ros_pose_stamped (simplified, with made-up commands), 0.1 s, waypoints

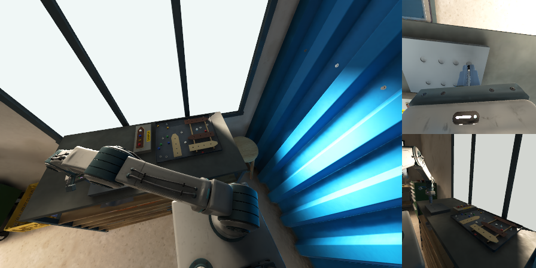R 383 609 68, 0 0 -100, -18 98 0, 5. Base. Camera -2 132 769, 62 -15 -77, -24 -97 0
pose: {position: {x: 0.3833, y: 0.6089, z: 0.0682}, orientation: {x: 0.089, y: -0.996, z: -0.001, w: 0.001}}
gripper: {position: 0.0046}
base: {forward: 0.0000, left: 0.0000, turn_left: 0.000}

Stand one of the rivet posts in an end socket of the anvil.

pose: {position: {x: 0.3834, y: 0.6094, z: 0.0661}, orientation: {x: 0.089, y: -0.996, z: -0.002, w: 0.001}}
gripper: {position: 0.0003}
